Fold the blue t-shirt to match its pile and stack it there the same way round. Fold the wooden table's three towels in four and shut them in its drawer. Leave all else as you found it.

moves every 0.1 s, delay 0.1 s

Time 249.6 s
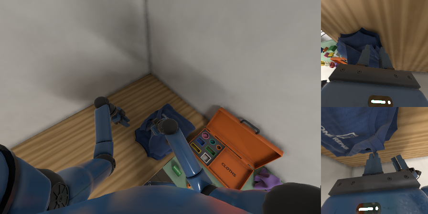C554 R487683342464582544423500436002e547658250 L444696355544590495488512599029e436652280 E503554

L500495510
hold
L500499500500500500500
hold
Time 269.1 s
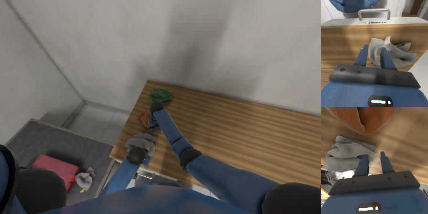C554 R490708342495598481598508517035e530645282 L474708300504598518412495547038e428653223 E503554

R500504501500504500500 L501504500499500501500
R500509503501508499500 L501509501
R500515504501512499500 L502514502499500501500
R499518503501513499500 L502519503498500501500
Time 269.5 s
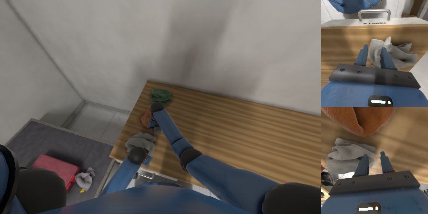C554 R490710342495598482599507511035e530645283 L475710301504598518412495547038e428654224 E503554

R499519502501510499500 L502520503
R499519500501506499500 L501519502
R498518494501503500500 L501518502
R497517489 L501516503
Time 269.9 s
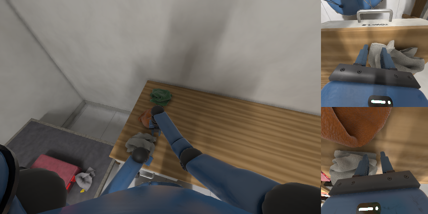C554 R490718343494598483600506496035e530645283 L475718302503599516412495548038e430654226 E503554

R498514489 L500513502
R499509494 L500509501
R499504498 L500505500
R499502499
